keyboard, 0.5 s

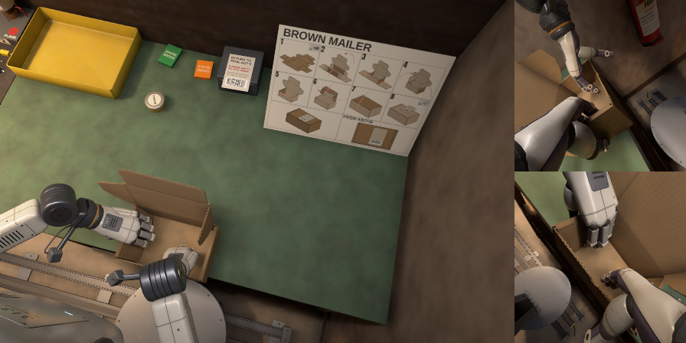R -185 950 50, 2 90 -43, -3 43 90, 96, tips 15 -12 123, 21 106 124, 4 105 125, -13 106 122, -28 104 102. L -309 965 152, 4 100 -1, -97 4 24, 33, tips 14 -30 125, 21 -75 125, 4 -80 125, -13 -75 122, -28 -76 110. Base. Camera 1871, 1 94 33, 100 -1 0

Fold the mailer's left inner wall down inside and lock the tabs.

L> x22 thumb 4 1 1 index 1 5 1 middle 0 20 -4 ring -1 18 -4 little 1 20 -2
